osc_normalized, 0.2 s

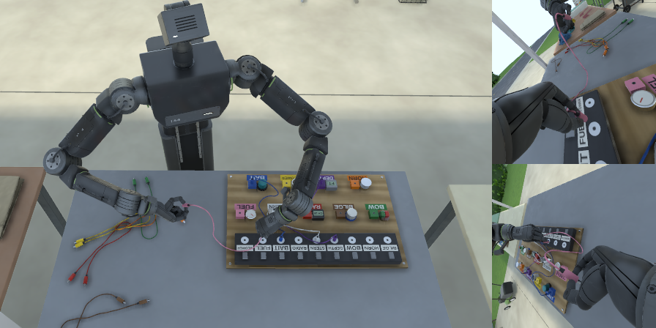R 383 -95 205, -40 90 -17, 65 14 -75, 3, tips 15 28 90, 15 48 91, 5 38 53, -8 35 47, -18 35 42. L 508 139 112, -9 -3 -100, -5 100 -3, 2, tips 12 -29 105, 14 -48 106, 5 -38 53, -8 -36 47, -18 -35 43. Base. Camera 1162 -169 1436, -57 21 -79, 31 95 3

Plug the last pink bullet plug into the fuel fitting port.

[-0.021, 0.095, 0.027, 0.049, 0.072, 0.004, 1.00, 0.000, 0.000, 0.000, 0.000, 0.000, 0.000, 0.000, 0.000, 0.000, -0.006, 0.008, -0.002, 0.000, 0.000, 0.000, -0.003, 0.003, -0.023, 0.003, 0.000, -0.009, 1.00, -0.003, 0.006, 0.003, -0.003, -0.006, 0.003, 0.000, 0.007, 0.017, -0.003, 0.004, 0.007, 0.001, 0.003, 0.008, 0.000, 0.000, 0.000]
